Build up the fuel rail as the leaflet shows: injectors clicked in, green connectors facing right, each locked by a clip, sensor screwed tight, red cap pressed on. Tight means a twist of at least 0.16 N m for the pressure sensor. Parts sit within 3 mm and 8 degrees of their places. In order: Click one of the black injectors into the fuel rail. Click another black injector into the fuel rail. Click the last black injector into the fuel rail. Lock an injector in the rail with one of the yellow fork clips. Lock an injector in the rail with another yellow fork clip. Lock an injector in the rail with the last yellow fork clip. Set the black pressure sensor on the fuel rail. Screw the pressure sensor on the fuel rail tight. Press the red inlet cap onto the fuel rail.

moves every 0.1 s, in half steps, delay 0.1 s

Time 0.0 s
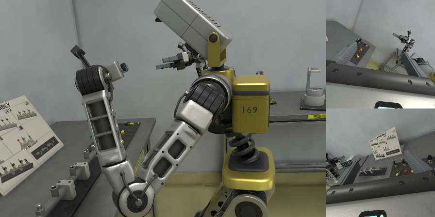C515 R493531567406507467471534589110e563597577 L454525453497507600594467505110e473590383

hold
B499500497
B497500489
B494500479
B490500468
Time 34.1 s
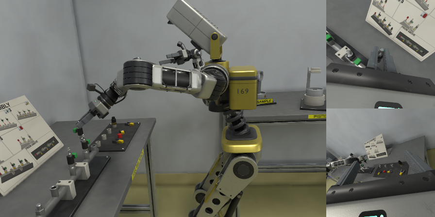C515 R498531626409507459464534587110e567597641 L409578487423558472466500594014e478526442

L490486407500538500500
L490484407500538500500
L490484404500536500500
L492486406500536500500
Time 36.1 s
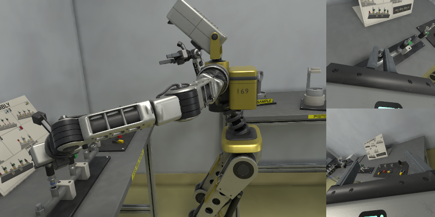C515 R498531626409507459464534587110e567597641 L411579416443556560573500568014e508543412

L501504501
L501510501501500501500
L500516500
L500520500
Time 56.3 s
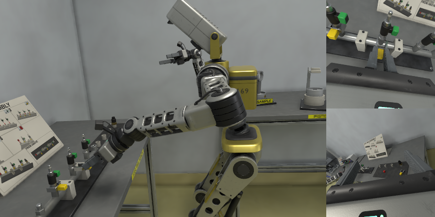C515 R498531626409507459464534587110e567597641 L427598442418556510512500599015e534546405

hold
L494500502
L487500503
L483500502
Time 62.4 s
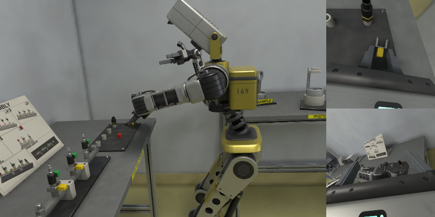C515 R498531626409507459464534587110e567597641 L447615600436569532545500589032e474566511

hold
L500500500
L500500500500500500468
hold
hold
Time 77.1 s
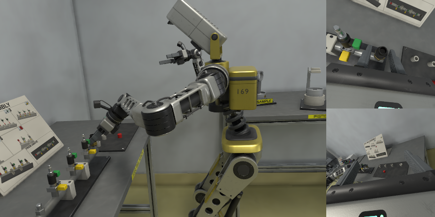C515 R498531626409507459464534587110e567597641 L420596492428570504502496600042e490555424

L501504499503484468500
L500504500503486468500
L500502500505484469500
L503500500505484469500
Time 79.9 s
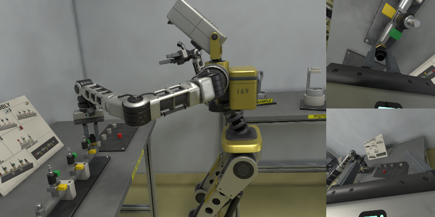C515 R498531626409507459464534587110e567597641 L421596492500600500402500482025e474554444

L500500500500570500500
L500500500500598500500
L500500500500606500500
L500500500500608500500
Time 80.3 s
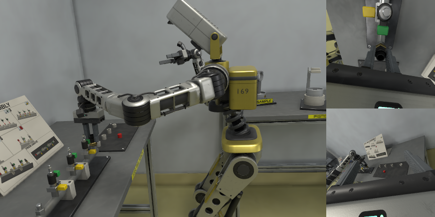C515 R498531626409507459464534587110e567597641 L421596492500600500407500537025e474554444

L500500500500610500500
L500500500500610500500
L501500499500608500500
L501500499500608500500
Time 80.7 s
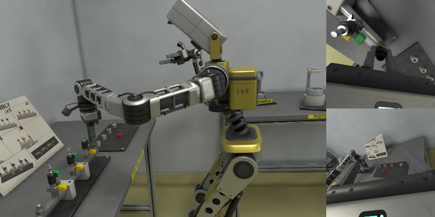C515 R498531626409507459464534587110e567597641 L421596492500600500455500589025e474553444

L501500499500608500500
L501500499500608500500
L501500499500610500500
L501500499500610500500
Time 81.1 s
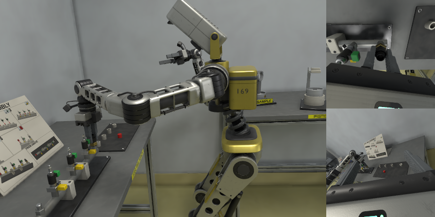C515 R498531626409507459464534587110e567597641 L421596492500600500545500589025e474552444

L501500499499608501500
L501500499499608501500
L501500499499608501500
L500500497499608501500
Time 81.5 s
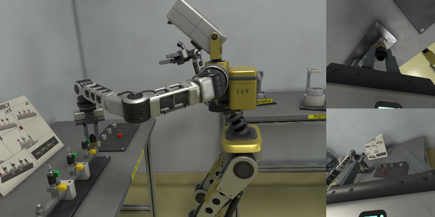C515 R498531626409507459464534587110e567597641 L421596492500600500596500527025e474552444

L500500497499608501500
L500500497499610501500e500488497
L500500497499610501500
L500500497499608501500
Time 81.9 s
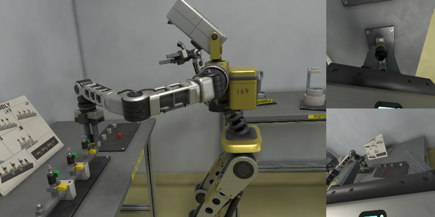C515 R498531626409507459464534587110e567597641 L421596492500600500590500456025e474551443

L499500499499608501500
L499500499500608500500
L499500499500608500500
L499500499500608503500
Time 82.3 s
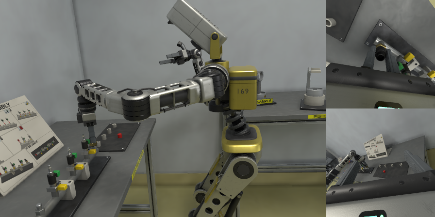C515 R498531626409507459464534587110e567597641 L422596492501600500518500402025e474550443

L499500499501608501500
L499500499500584500500
L500500500500540500500
hold
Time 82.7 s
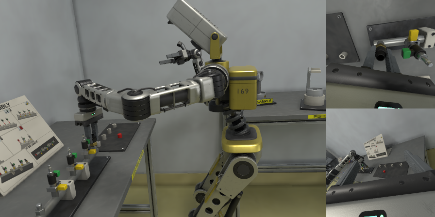C515 R498531626409507459464534587110e567597641 L422597492500600500452500412025e474550443

L500500500500502500500
hold
hold
L500500500500500500510
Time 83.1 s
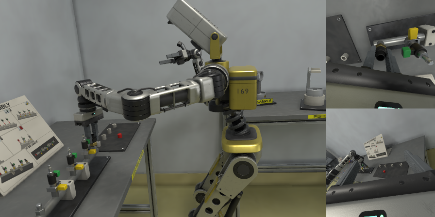C515 R498531626409507459464534587110e567597641 L422597492500600500451500413025e474550443

hold
hold
hold
L500500500500474500500
L500500500500430500500
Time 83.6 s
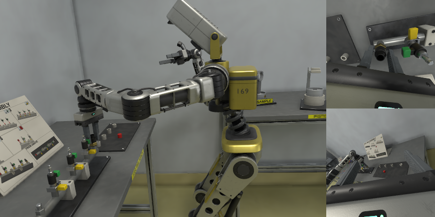C515 R498531626409507459464534587110e567597641 L422597492500600500451500413035e474550443

L500500500500402500500
L500500500500394500500
L500500500500392500500
L500500500501390501500
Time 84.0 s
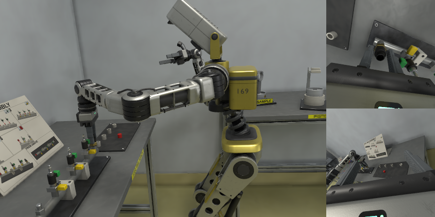C515 R498531626409507459464534587110e567597641 L422596492500600500514500401035e474550443

L500500500501392501500
L500500500500392500500
L499500501500392500500
L499500501500392500500e500496500
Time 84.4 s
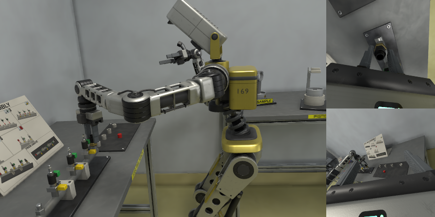C515 R498531626409507459464534587110e567597641 L422596492500600500582500443035e474551443

L500500500500392500500
L499498499500390500500
L500500500500390500500
L501502499500392500500
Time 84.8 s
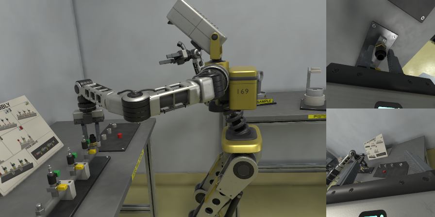C515 R498531626409507459464534587110e567597641 L421596492500600500597500523035e474551444

L501500499501392501500
L500500500501392501500
L500500500500392500500
L500500500500392500500
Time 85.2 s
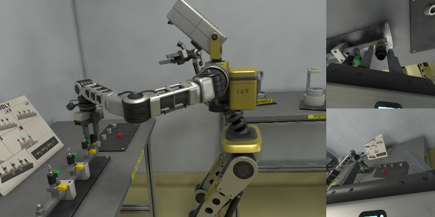C515 R498531626409507459464534587110e567597641 L421596492500600500549500587035e474552443

L500500500500392500500
L500500500500392500500
L500500500500392500500
L500500500500392500500
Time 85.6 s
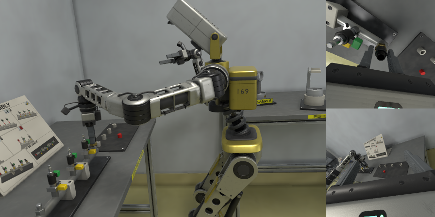C515 R498531626409507459464534587110e567597641 L421596492500600500469500595035e474553444

L500500500500390500500
L500500500500390500500e500498500
L500500500500392500500
L500500500501392501500
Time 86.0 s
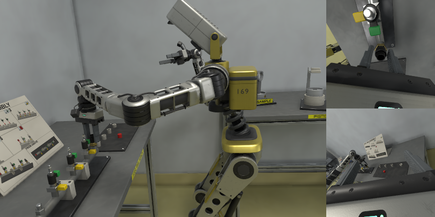C515 R498531626409507459464534587110e567597641 L421596492500600500409500541035e474553444

L500500500501416501500
L500500500500460500500
hold
hold
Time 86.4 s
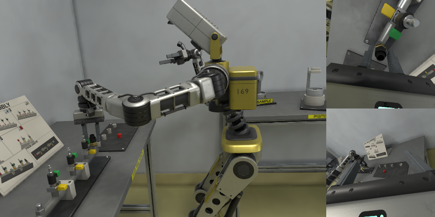C515 R498531626409507459464534587110e567597641 L421596492500600500401500483035e474554444

hold
L500500500501500499465
hold
hold
hold
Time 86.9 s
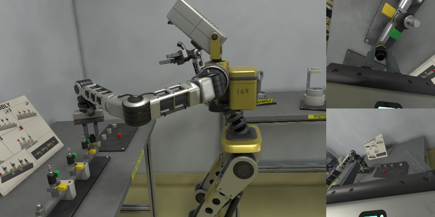C515 R498531626409507459464534587110e567597641 L421596492500600500401500483025e474554444

L500500500500526500500
L500500500500570500500
L500500500500598500500
L500500500500606500500
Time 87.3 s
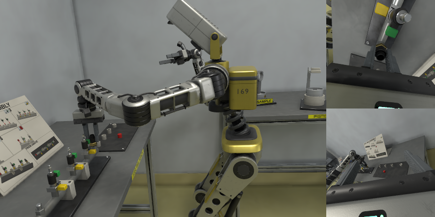C515 R498531626409507459464534587110e567597641 L421596492500600500400500508025e474554444

L500500500500608500500
L500500500499610501500
L500500500499610501500
L500500500500608500500
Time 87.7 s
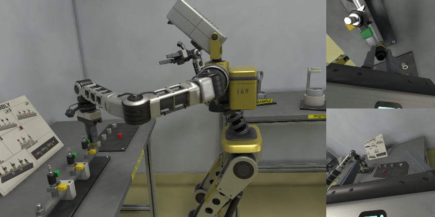C515 R498531626409507459464534587110e567597641 L421596492500600500438500579025e474553444

L501500499500608500500
L501500499500608500500
L501500499500608500500
L501500499500610500500
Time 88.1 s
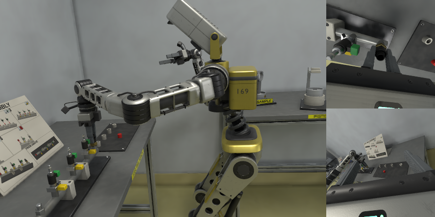C515 R498531626409507459464534587110e567597641 L421596492500600500516500599025e474552444

L501500499500610500500
L501500499500608500500
L501500499500608500500
L501500499500608500500
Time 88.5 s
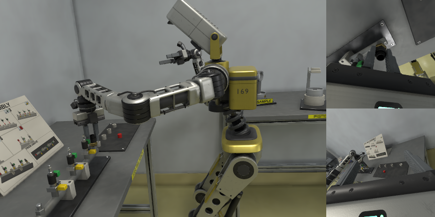C515 R498531626409507459464534587110e567597641 L421596492500600500584500555025e474552444

L501500499500608500500
L500500497500610500500
L500500497500610500500e502490496
L500500497500608500500
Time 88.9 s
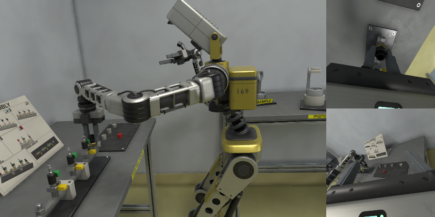C515 R498531626409507459464534587110e567597641 L421597492500600500599500485025e474551444

L499500499500608500500
L499500499500608500500
L499500499500608500500
L499500499500608500500
